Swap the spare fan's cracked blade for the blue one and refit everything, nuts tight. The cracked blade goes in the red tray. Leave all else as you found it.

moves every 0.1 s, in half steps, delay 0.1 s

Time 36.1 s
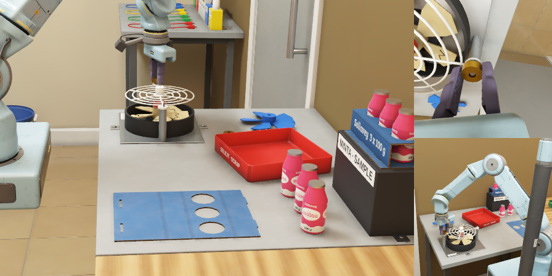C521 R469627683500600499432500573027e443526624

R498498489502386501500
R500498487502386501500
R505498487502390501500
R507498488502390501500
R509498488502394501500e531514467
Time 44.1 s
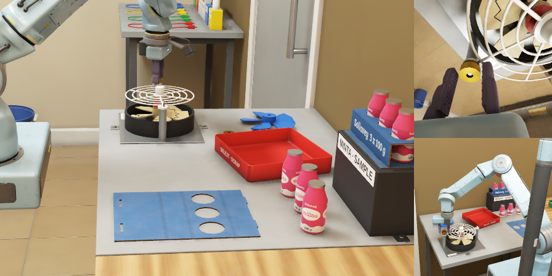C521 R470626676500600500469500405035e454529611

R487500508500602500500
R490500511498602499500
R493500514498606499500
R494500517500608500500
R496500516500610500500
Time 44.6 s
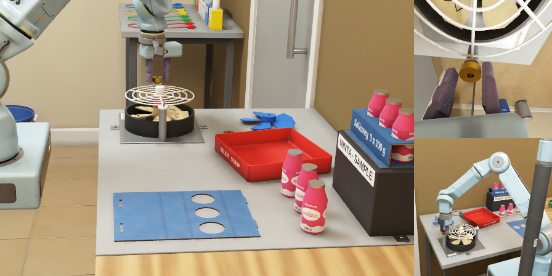C521 R467626679500600500404500473035e446525619

R502500518498614499500
R505500517498614499500
R508502513500612500500
R510500512500614500500
R513500511498612499500
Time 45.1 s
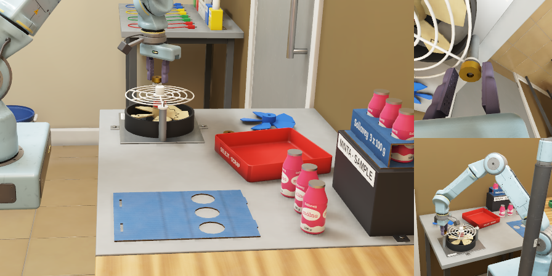C521 R468626683500600500431500573035e439524628

R514500507498612499500e483504524
R518502504500614500500
R518502498500614500500
R516500497500614500500
R515500493500614500500
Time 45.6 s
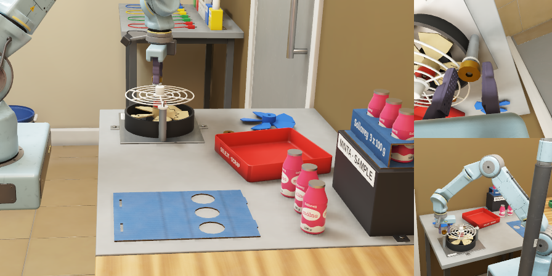C521 R473626685500600500532500595035e433525634

R515500488498612499500
R511500487498614499500
R507500486500614500500
R504500482500612500500
R500500483500612500500
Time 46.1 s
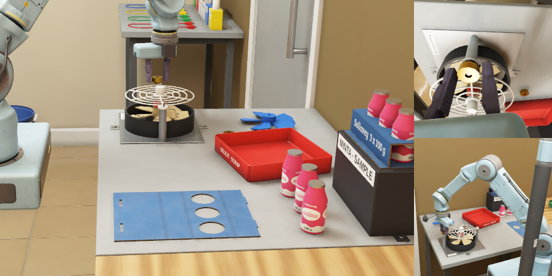C521 R476626682500600500596500527035e428525639

R495500485500614500500
R491502488500604500500
R494500494500564500500
R497500497500524500500
R501500498
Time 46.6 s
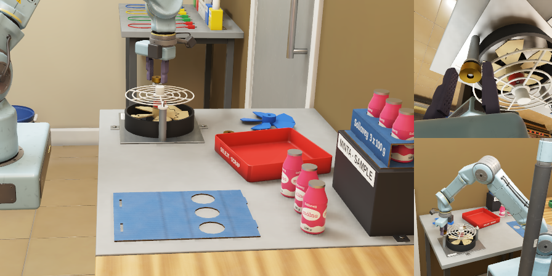C521 R474626678500600500579500439035e420525644

hold
R499500502500496500487
R499500502500488500500
R499500504500474500500
R502500505500440500500e521496484
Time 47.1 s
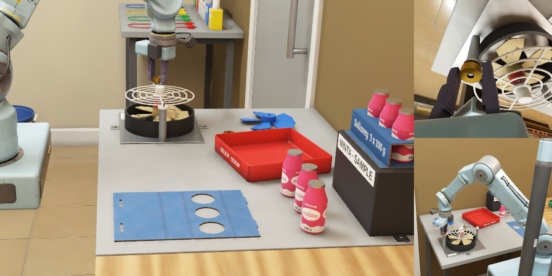C521 R474626679500600500583500443027e420525643

R503500510500406500492
R502500511500390500500
R500498511500384500500
R498498510500384500500
R495498509500386500500
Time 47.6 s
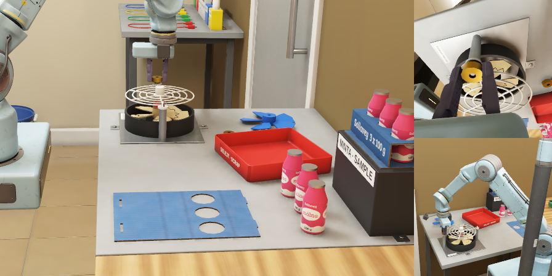C521 R474626682500600500595500532027e428525638

R493498508502388501500
R492498505502388501500
R490498503500386500500
R491498501500386500500e529500472
R490498498500384500500
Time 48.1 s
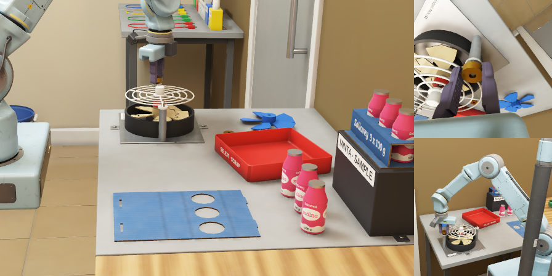C521 R471626684500600500518500598027e435524632

R491498497500386500500
R494498494502388501500
R495498492502386501500
R495498490503386499500
R498498489503386499504
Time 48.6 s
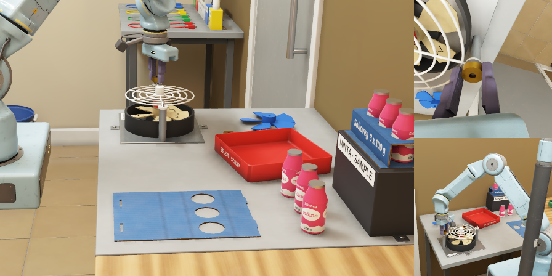C521 R468626682499600499422500563027e441525624

R500498489500386500500
R502498488500386500500
R504498489502390501500
R506496489502390501500
R510496491502390501500
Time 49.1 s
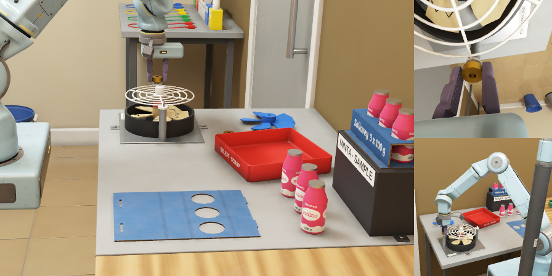C521 R468626679500600499404499473027e447526619

R511496493503392499500e532516471
R511496493503394499500e531518473
R512496496502396501500e528516476
R509496499500424500500e520512486
R504496499501466498500
